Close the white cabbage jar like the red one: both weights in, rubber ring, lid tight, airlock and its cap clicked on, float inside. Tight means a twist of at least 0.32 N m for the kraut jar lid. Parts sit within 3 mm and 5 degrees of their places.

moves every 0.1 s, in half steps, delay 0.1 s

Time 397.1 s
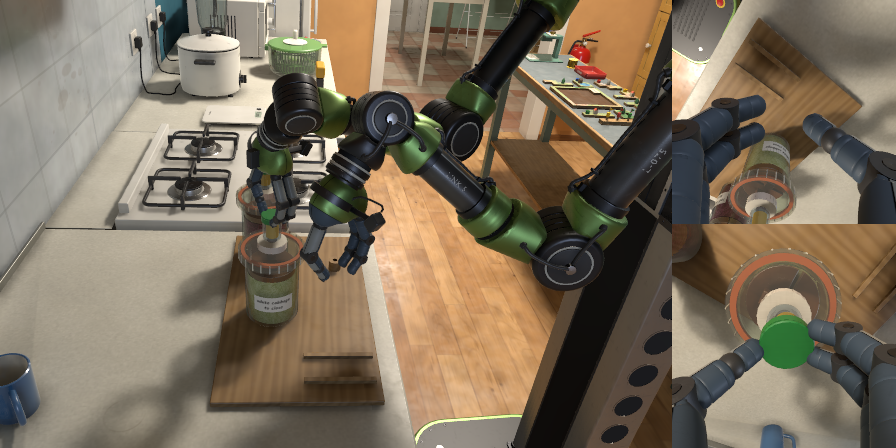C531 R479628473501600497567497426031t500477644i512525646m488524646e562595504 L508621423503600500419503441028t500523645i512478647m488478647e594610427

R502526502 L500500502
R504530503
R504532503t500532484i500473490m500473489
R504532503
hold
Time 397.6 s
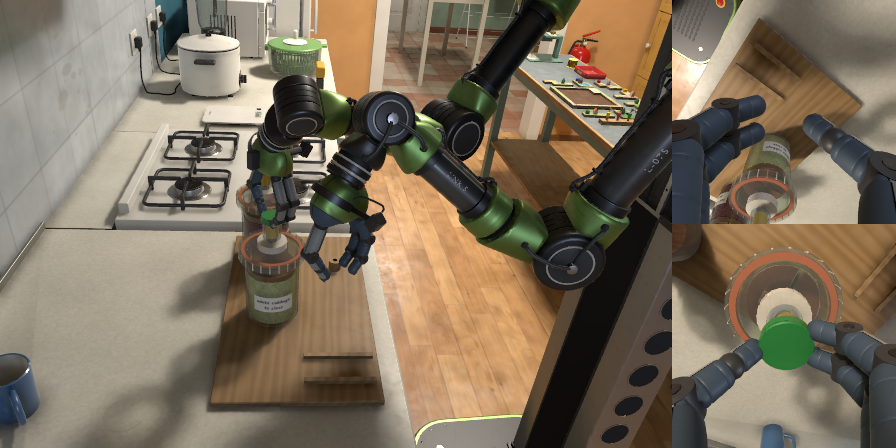C531 R478629473500600497567498426030t500477644i512525645m488523646e562595504 L508621424503600500419503441028t500523645i512478647m488478647e594610427

hold
hold
R506518501
R506506501
R506496501
R506488501
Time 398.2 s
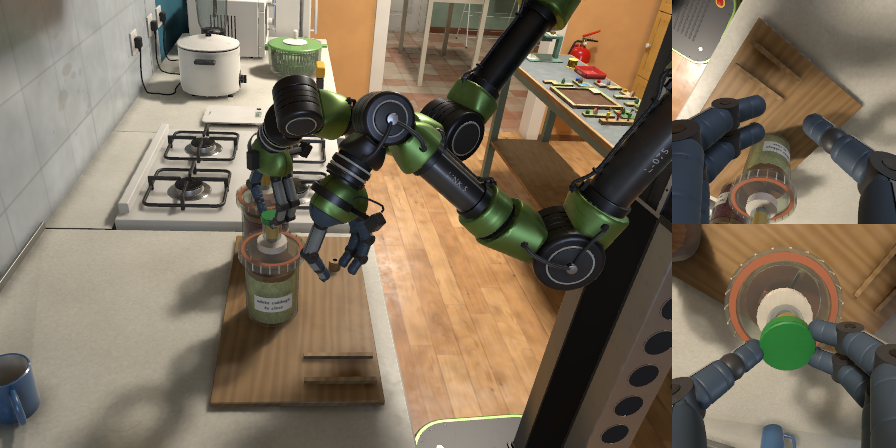C531 R478629473500600496567497426030t500477643i512526646m488524645e561595504 L508621424503600500419503441028t500523645i512478647m488478647e593610427

R506488501
hold
hold
hold
hold
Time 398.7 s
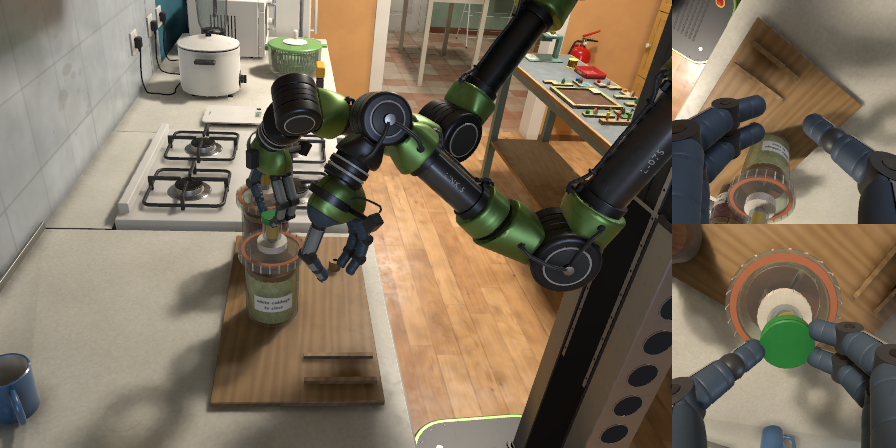C531 R478628473501600497567497426031t500477643i512526646m488524646e562596504 L508621424503600500419503441028t500523645i512478647m488478647e594610428

hold
Rt500524490i500478493m500479493
Rt500508497i500492498m500492498
Rt500499500i500501500m500501500
Rt500498500i500502500m500502500
Rt500498500i500503500m500503500
Rt500498500i500504500m500504500
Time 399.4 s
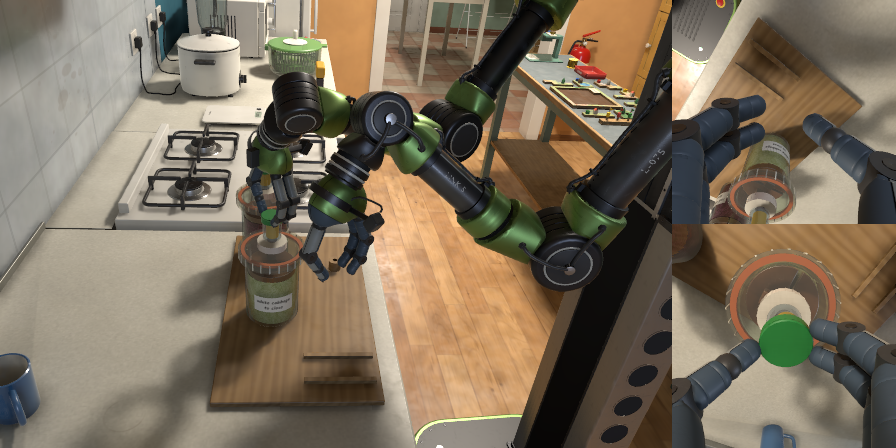C531 R479627473501600497567497426036t500474644i512528646m488526646e562596504 L508621424503600500419503441028t500523645i512478647m488478647e594610427

Rt500494501i500505500m500506500
Rt500493501
Rt500495501
hold
R502496502t500499501
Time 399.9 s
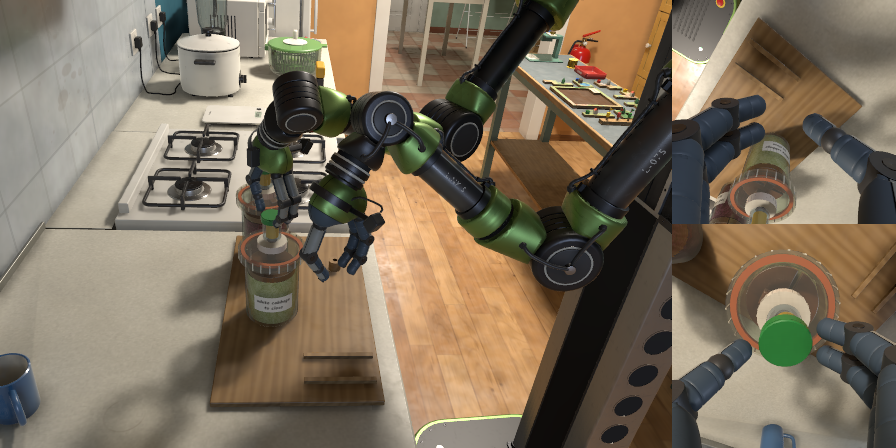C531 R479627473501600497567497426049t500467645i512532646m488532646e562595504 L508621424503600500419503441028t500523645i512478647m488478647e594610428

R502480502
R505460505
R514446521
R530444545
R551464582
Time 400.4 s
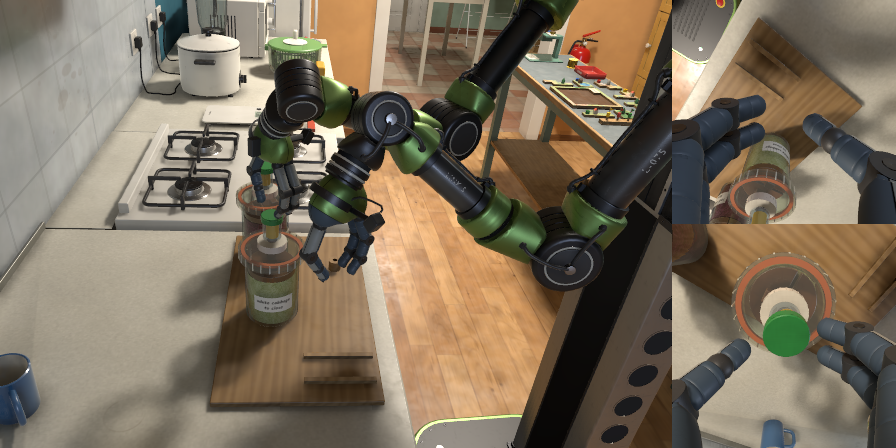C531 R479622474501600497567497426050t500466645i512533646m488533646e561595504 L508621424503600500419503441028t500523645i512478647m488478647e594610428

R571486612
R582504631
R582510629
R568510606
R550508577
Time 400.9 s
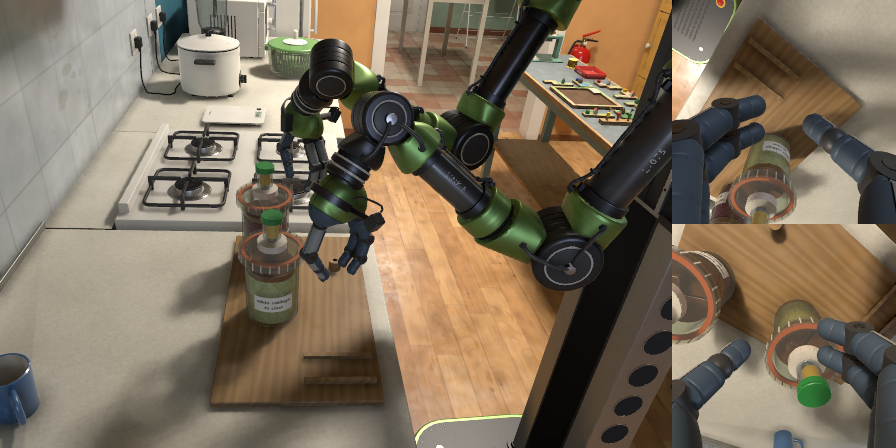C531 R493620496500600497567497426050t500466645i512533646m488533646e572605515 L508621424503600500419503441028t500523645i512478647m488478647e594610427

R530504545
hold
hold
hold
hold
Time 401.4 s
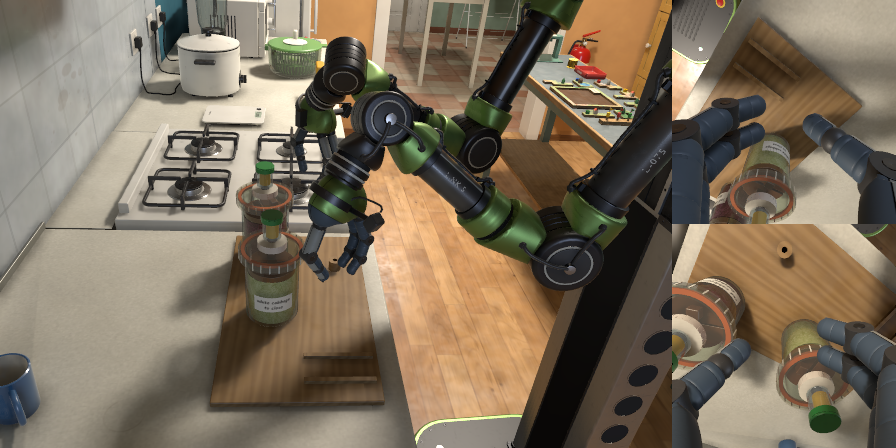C531 R497620503501600497567497426050t500466645i512533646m488533646e578608520 L508621424503600500419503441028t500523645i512478647m488478647e594610427

hold
hold
hold
hold
hold
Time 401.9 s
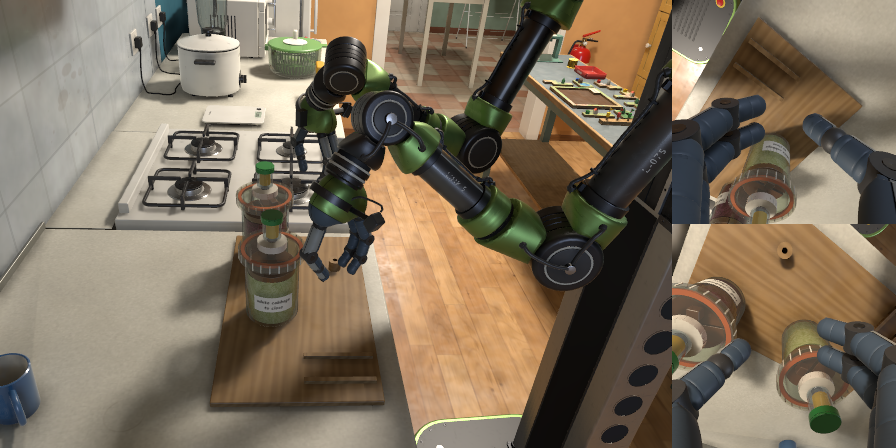C531 R497620504501600497567497426050t500466645i512533646m488533646e578608520 L508621424503600500419503441028t500523645i512478647m488478647e594610428

hold
hold
hold
hold
hold
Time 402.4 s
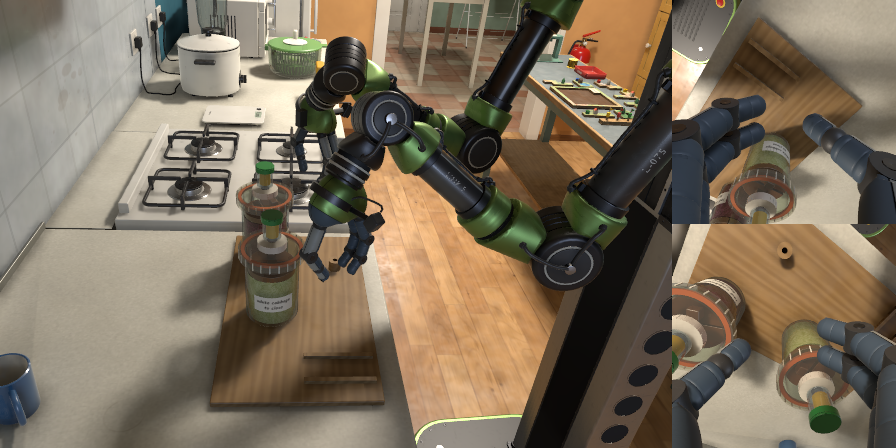C531 R497620504501600497567497426050t500466645i512533646m488533646e578608520 L508621424503600500419503441028t500523645i512478647m488478647e594610428

done
